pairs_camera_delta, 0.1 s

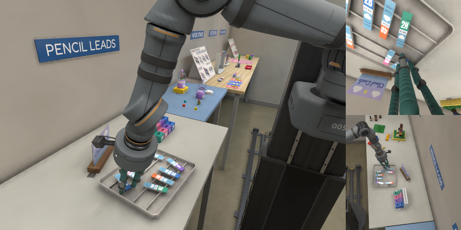R -137 203 593, -28 73 63, 59 64 -49, 30. Base. Camera 1293, 5 -90 -43

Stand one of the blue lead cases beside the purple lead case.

position x=+1 y=+1 z=-1 rotation rx=+0.1 ry=+0.0 rz=-0.1 grip=-11
